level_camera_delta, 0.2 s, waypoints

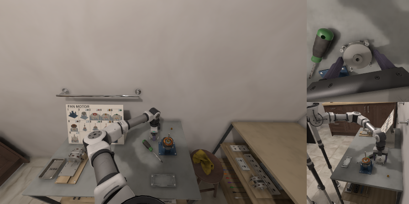R 7 686 510, 0 100 0, 3 0 100, 86. Base. Camera 714, 0 58 81, 100 0 0

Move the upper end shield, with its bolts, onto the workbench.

R500500500500500500509 B500500500
